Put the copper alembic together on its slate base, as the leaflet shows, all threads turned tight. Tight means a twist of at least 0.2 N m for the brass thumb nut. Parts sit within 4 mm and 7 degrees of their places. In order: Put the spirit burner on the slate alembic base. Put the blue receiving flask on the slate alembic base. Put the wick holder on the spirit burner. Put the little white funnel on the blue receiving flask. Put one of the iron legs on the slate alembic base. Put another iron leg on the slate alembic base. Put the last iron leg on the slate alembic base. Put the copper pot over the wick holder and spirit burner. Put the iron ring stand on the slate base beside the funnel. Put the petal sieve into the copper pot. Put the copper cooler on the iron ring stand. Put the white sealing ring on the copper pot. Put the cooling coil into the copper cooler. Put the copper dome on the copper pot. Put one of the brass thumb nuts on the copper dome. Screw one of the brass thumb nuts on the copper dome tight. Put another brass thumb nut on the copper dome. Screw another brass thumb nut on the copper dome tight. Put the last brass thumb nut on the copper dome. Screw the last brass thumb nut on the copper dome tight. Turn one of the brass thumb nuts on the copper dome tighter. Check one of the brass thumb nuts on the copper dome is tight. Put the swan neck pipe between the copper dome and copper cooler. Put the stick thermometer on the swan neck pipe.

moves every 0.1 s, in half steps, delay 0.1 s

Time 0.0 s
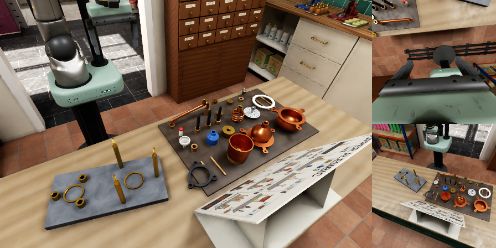C544 R447573405500600500414500449110e375503458

hold
R500496500
R500482500e500484500
R500466500e500466500
R500456500e500458500
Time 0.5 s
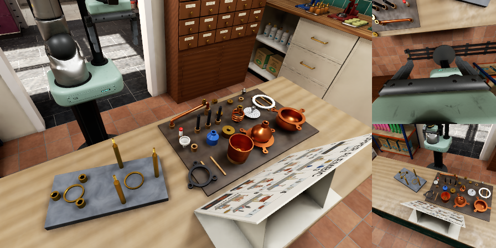C544 R447568405500600500414500449110e375499458

R500452500e500460500
R500456500e500460500
R500460500e500460500
R500462500e500460500
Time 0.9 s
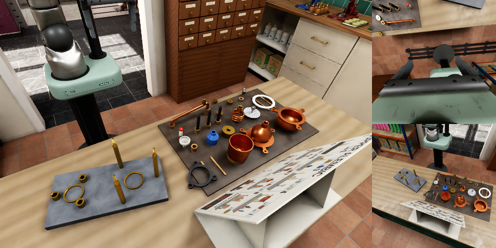C544 R447558405500600500414500449110e374490458

R500462500e500460500
R500462500e500460500
R500466500e500460500
R500480500e501468498
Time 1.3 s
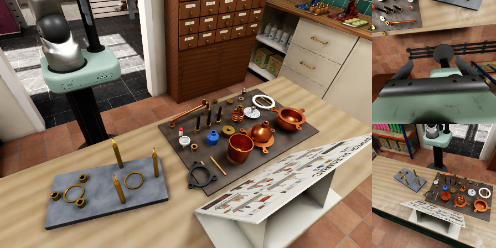C544 R447550405500600500414500449110e375481458

hold
hold
hold
hold
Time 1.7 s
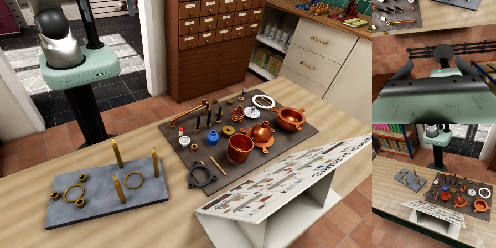C544 R447549405500600500414500449110e375479458

hold
R500500500 B500504500
B500514500
B500528500
B500541500
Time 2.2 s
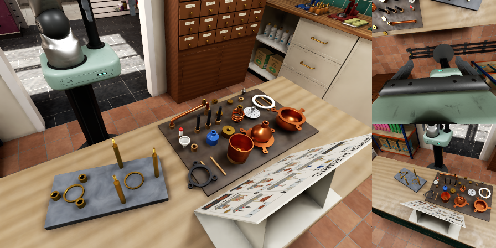C544 R450549407500600500414500449110e380479461

B499551500
B499556500
B500557500
B500553500
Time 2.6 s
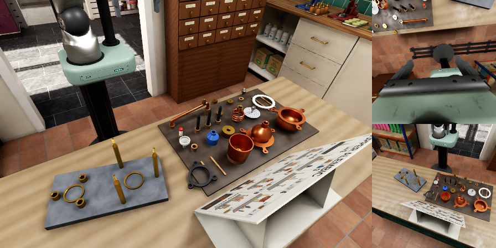C544 R470549419500600500414500449110e400479474

B500545500
B500534500
B500520500
hold
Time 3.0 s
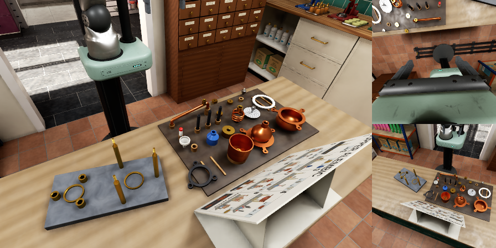C544 R486549429500600500414500449110e414479482

hold
hold
hold
hold
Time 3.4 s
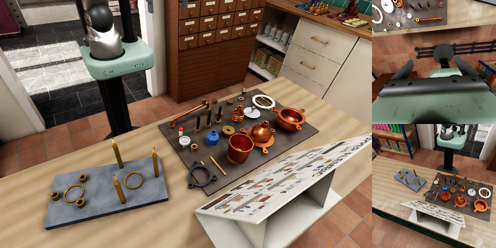C544 R486549429500600500414500449110e414479482

hold
E496500
E478499
E453498
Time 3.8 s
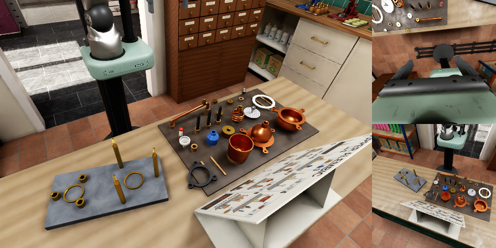C544 R486549429500600500414500449110e414479482

E435497
E438497
hold
hold
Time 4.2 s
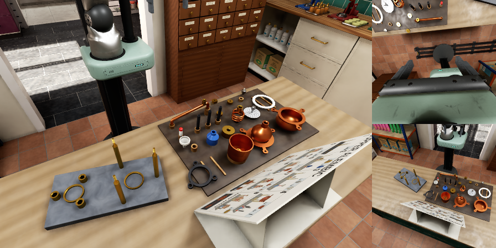C544 R486549429500600500414500449110e414479482

hold
hold
hold
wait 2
R513514490500498500460
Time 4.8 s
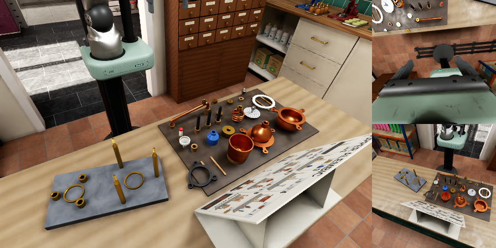C544 R486549429500600500414500449110e414479482

R527530481500496500460
R543546467500494500463
R555558459500492500500
R561568453500492500500
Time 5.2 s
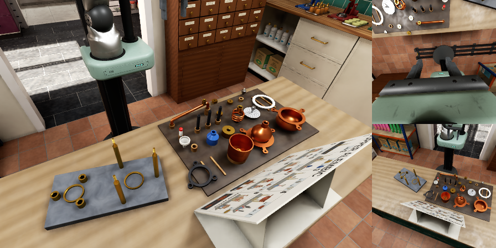C544 R493557423500600500416500446059e424481474

R562570451500492500500
R565570450498492499500
R565570450499492497500
R565570450499490497500
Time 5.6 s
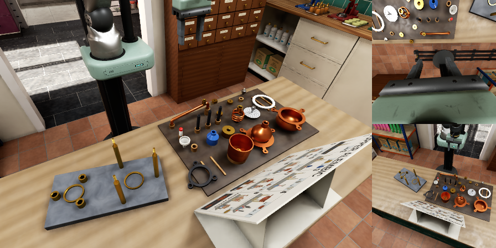C544 R508573413499600500420500440059e440488461

R563570450498490499500
R565570450500492500500
R565570450500492500500
R565570450498490499500
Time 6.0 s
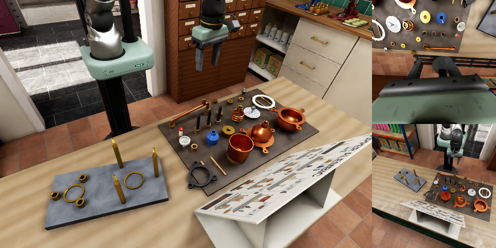C544 R522589402499600501424500435059e455501449

R564572452499490497500
R561576455499492497500
R556580457498494499500
R546588465498494499500
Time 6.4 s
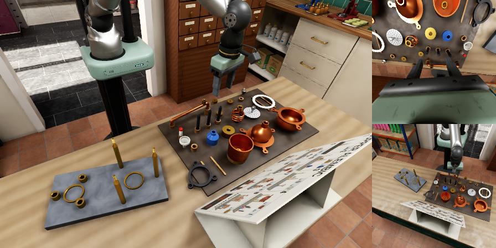C544 R536605391500600501428500430059e468518439

R537594472499494497500
R525594480
R515588489500498500500
R507568494
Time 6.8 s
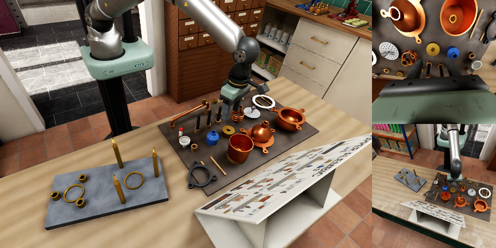C544 R543624386500600500431500428059e474531434

R503544497
R500520500
R500506500
hold
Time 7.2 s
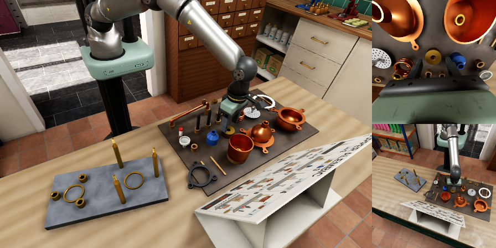C544 R544634385500600501431500427059e477538432

R500500500
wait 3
R502520501498500499500
R503538503498502499500
R501542503
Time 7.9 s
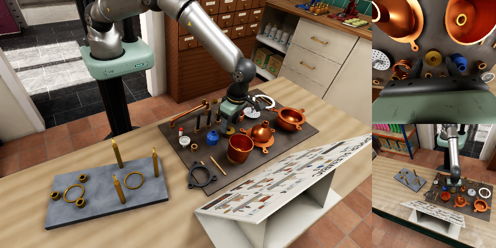C544 R544639386500600500431500428059e478540432

R500532500
R500520500
hold
hold
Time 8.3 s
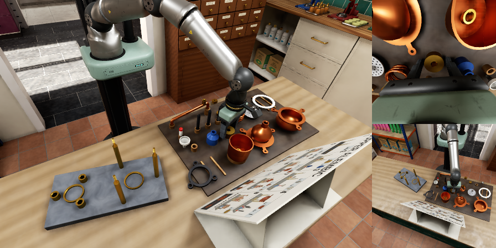C544 R544643386500600500430500428059e478543432

hold
hold
hold
R498500499
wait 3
R500500500500500500460
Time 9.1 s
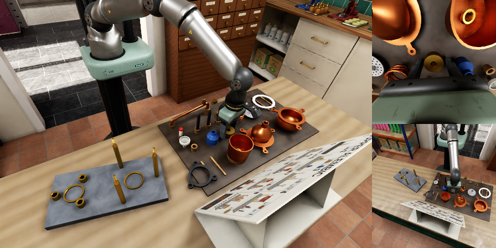C544 R544643386500600500430500428059e478542432

R500500500500500500460
R500500500500500500460
R500498500500500500490
R500488500500500500490
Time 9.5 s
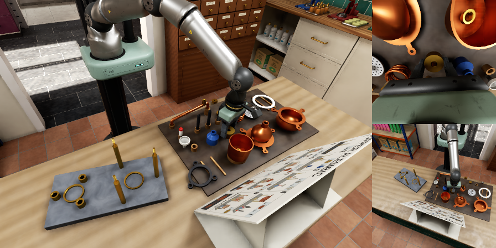C544 R544643386500600500430500428047e478542432

R498468499500500500490
R490442492
R478420485500502500500
R459416473500504500500
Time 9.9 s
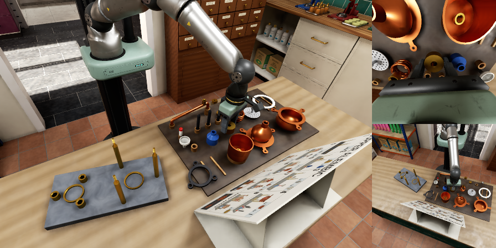C544 R541632384500600499430500429047e475534433

R441428459500506500500
R425444449502508501500
R419456444502508501500
R418460442500508500500
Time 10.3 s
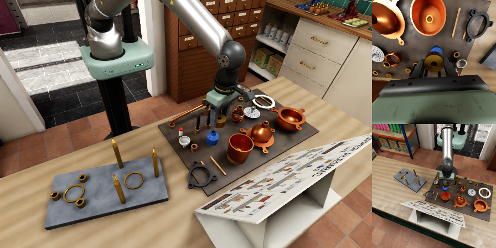C544 R526618373500600500426500432047e464524430

R418462442500508500500
R415462443500508500500
R415462443500508500500
R416460441500506500500
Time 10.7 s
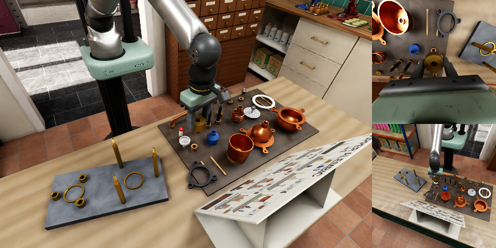C544 R507610360501600500422500437047e453518426

R418460442500506500500
R417462444501508503500
R416462441499510502500
R414464440500508500500
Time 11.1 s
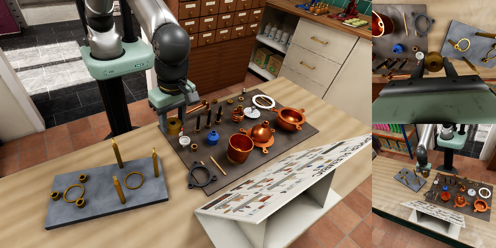C544 R488601347500600500419500442047e444515422

R413466442500508500500
R418484442500508500500
R421514443500508500500
R434550455500506500500
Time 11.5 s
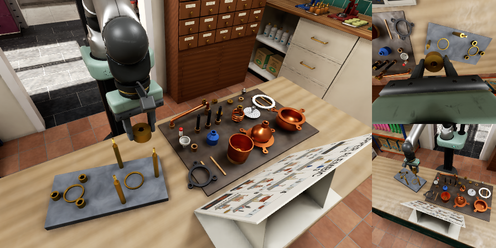C544 R469598334500600500415500447047e436518416

R459582473500504500500
R483598489
R495600496
R500584500
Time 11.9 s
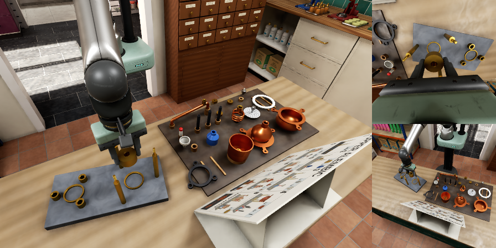C544 R464619330500600500414500448047e435527409

R502558501
R502532501
R500512500
hold
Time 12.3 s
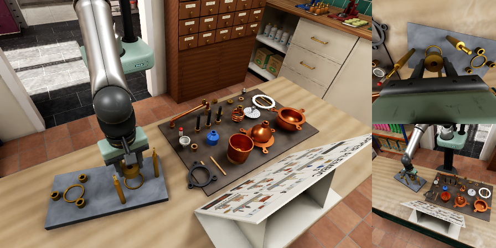C544 R464627330500600500414500448047e436530407

hold
hold
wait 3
R500512504
R500524506499500502500
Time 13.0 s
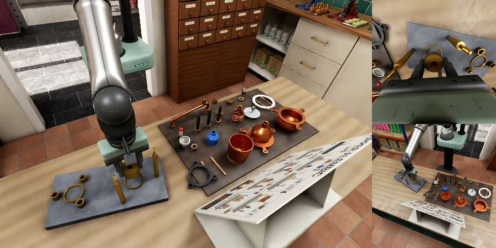C544 R464628331500600500414500448047e436530407

R500536504
R501542503
R500538500
R500530500498500499500
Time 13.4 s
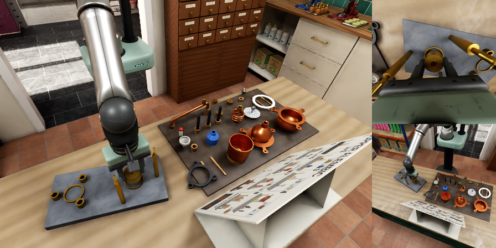C544 R464637331499600500414500448047e437534406

R498522499
R498516499
R500510500
hold
